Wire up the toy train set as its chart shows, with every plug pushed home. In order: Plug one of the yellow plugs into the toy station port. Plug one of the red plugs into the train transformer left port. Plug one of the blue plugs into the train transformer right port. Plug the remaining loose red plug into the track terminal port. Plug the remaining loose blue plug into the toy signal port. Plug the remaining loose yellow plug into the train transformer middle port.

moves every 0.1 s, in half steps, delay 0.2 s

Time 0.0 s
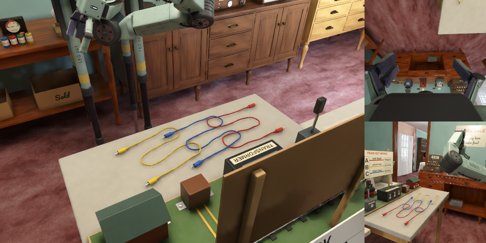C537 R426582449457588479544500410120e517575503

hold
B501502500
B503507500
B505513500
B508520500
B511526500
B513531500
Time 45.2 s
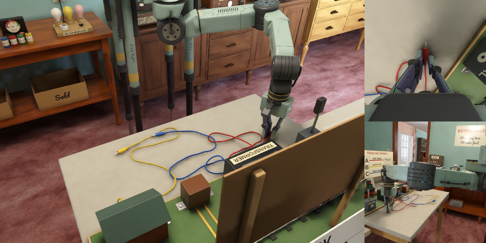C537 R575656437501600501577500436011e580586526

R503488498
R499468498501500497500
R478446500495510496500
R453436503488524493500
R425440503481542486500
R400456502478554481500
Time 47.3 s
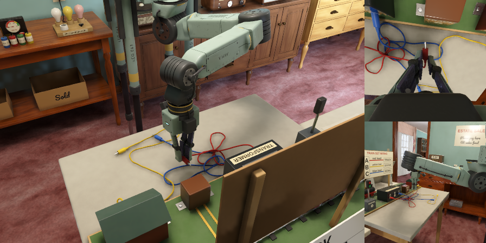C537 R500641394502600495417499445011e557577470

R506522484
R504514492
R504506495
hold
hold
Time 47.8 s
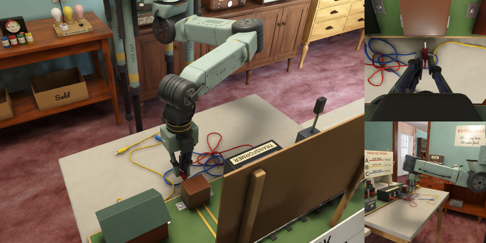C537 R500647388501600498412500452011e551582463

hold
R500500500
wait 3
R502502496
R506502491
R508500490
R508500490
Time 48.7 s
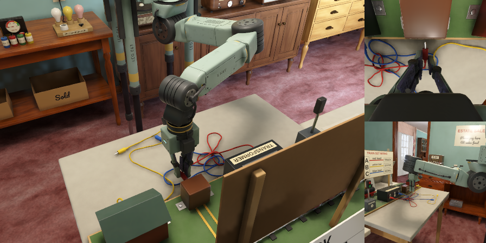C537 R500647387501600498413500452011e551582463

R507500488
R507500488
R504500492
hold
hold
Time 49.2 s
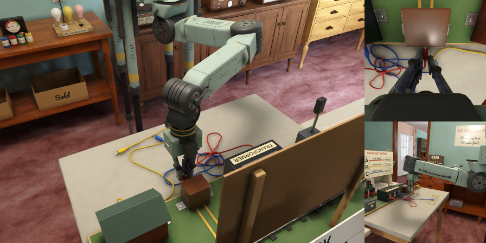C537 R502647384501600498412500452011e550583462

R507500488
R511500481
R511500481
R512500482
hold
R506500491
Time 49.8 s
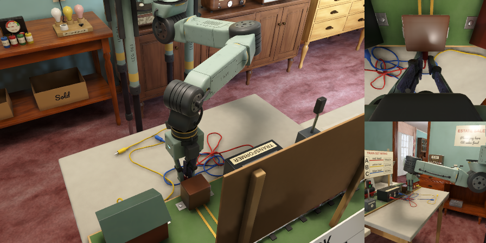C537 R503647383501600500413500452011e549583460

R502500496
R499500503
R499500506
hold
hold
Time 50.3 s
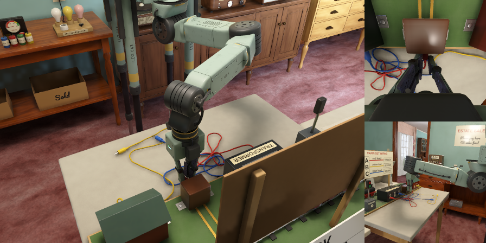C537 R503647382501600498413500451011e549583461

R499500503503500501511
hold
hold
R498500501
hold
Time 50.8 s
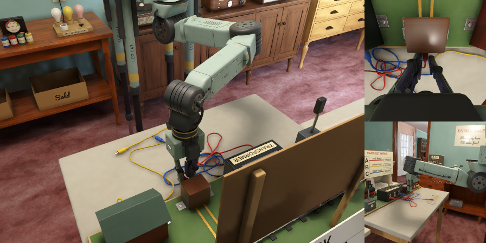C537 R503647383501600498412500452019e549583461

hold
hold
R498480504499498498515
R495462511497490499500
R490456524487464502500
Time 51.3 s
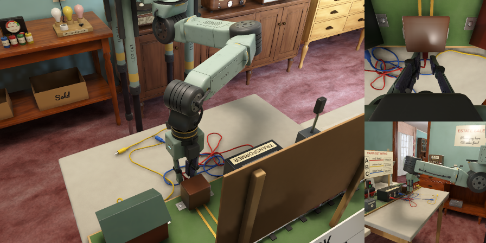C537 R503647383501600499413500452022e549583461

R486464536477436506500
R484474540471416510500
R482486541471408515500e540482552
R483494543473406521500
R483494546477402527500
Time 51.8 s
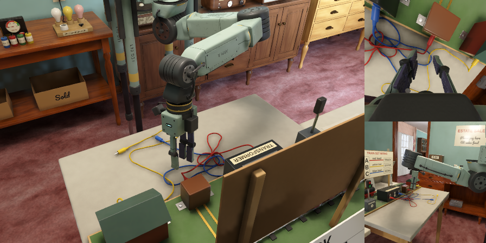C537 R500638391502598481446485417037e556575470

R481494547482400531500
R481496547488400535500
R482498548493398536500
R482498548497400538500
R480502550503400539500
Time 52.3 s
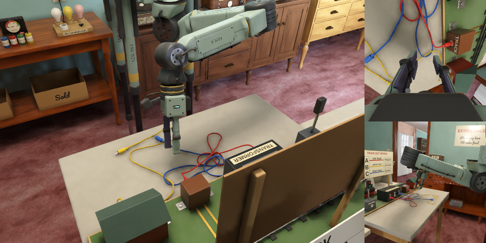C537 R495636403501594465536467413037e563572481

R480506550507398539500
R481508547512402535500
R482510548518402534500
R482512548526404531500
R482516548531404527500
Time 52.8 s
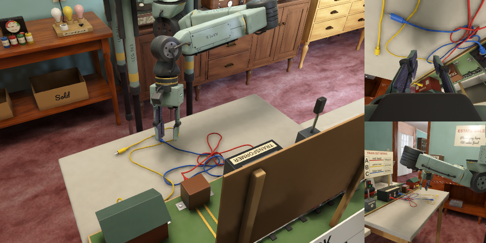C537 R490637416499596471597494477037e565572484

R484520544533410521500
R485520542537416516500
R488516535534428511500
R489512527529442507500
R492508517519462504500
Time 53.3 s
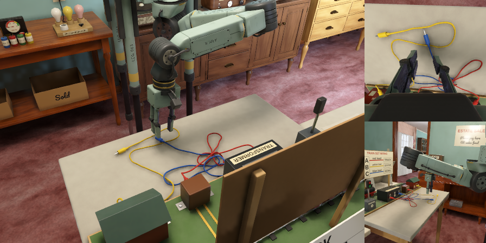C537 R486642428493600497582507557037e564573481

R495506511510480500500
R497504507506490501500
R499502503503494501500
hold
hold
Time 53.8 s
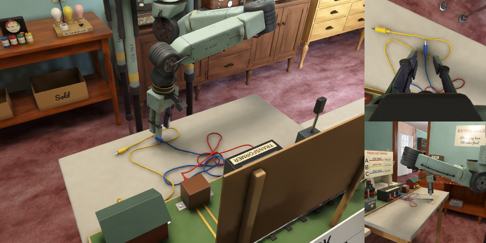C537 R484644431490599508564500577037e563573479

hold
R499516503499500498485
R499536503e500518493
R500546500499498498500e502524492
R500546500
R501536502
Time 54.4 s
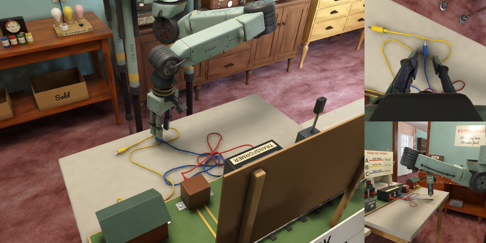C537 R484647432491599508563500577032e563574479

R501524502
R500514500
R499508498
hold
hold
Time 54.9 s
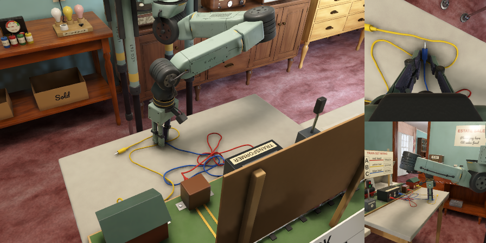C537 R484656432492599507563499578022e563578477

R500502500500500500477
hold
hold
hold
hold
hold
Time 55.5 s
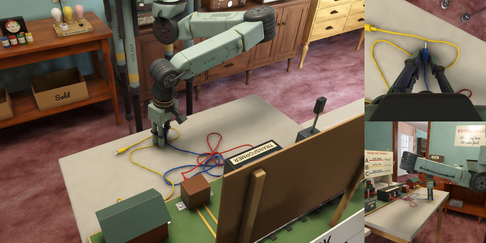C537 R484656432492599507563500578022e563578477

hold
hold
hold
hold
hold
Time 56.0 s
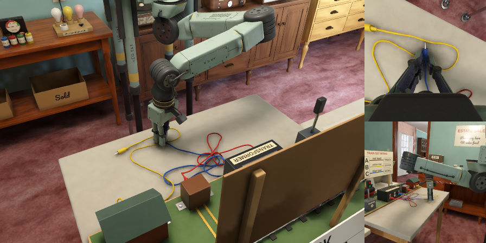C537 R484656432492599507563500578012e563578477

hold
R501482502
R506460501499504498500
R522442500491520497500
R540438502484538494500
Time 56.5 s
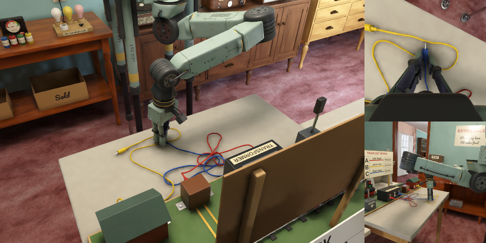C537 R484655432492599507563500578011e563578478

R565448504476560490500
R584462506470578484500
R592474508471588479500
R595480508475592474500
R596484510483592468500
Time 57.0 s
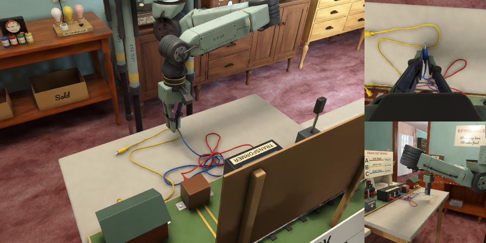C537 R497641433499600492589505546011e569571492

R597486514489592466500
R598490520497598463500
R601494524503598462500
R598496523510596462500
R596498524516596463500
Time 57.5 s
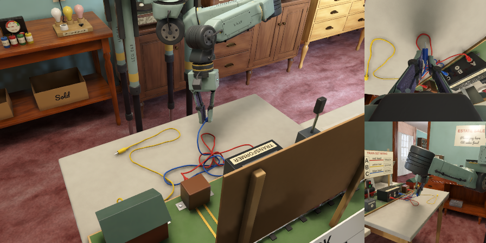C537 R523637436509596473591480463011e577573520

R598502523520596465500
R600504519522596468500
R598506513523594473500
R603506510525596476500
R604508504526596482500
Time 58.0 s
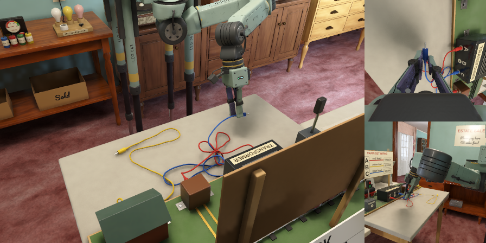C537 R549637442516595474521471407011e577575540

R607510498528596488500e506522491
R603514491524590493500
R600516488522588497500
R584520484518572498500
R561526483512550499500
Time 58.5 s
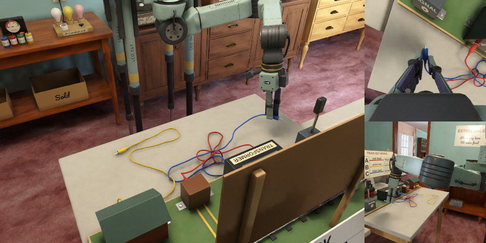C537 R577639442510598484438494422011e578580542

R533528485506526498500
R514522488
R504514492
R501508494
R499504496
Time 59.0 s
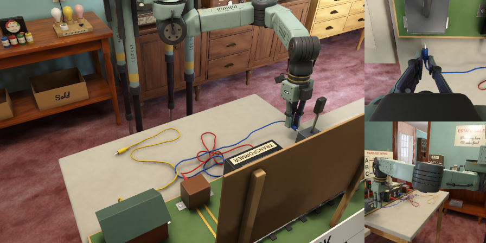C537 R591645439505599491413500451011e580585534

R501502497
hold
hold
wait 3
R501500494
R503500491
